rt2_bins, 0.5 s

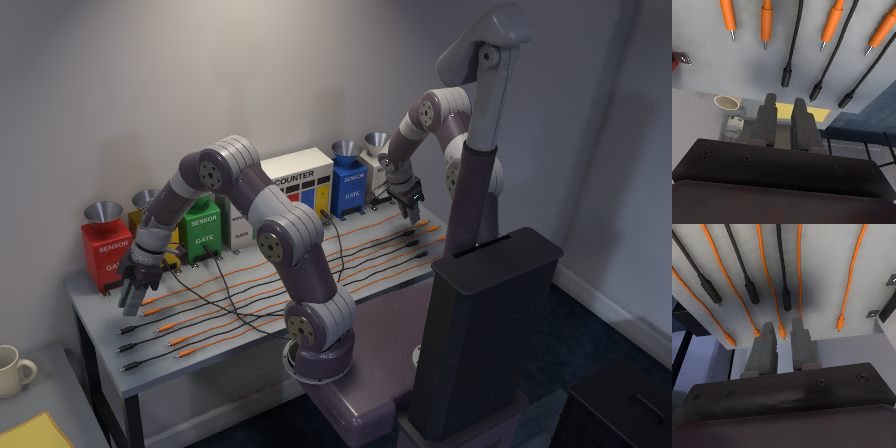R 437 -344 871, 1 -40 -92, 100 6 -1, 21. L 446 420 871, 0 40 -92, -100 3 1, 21. Base. Camera -717 739 1907, 67 -48 -57, -55 -83 7

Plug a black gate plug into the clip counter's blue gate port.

0 128 128 125 128 128 125 199 128 129 125 128 128 131 199 128 128 128
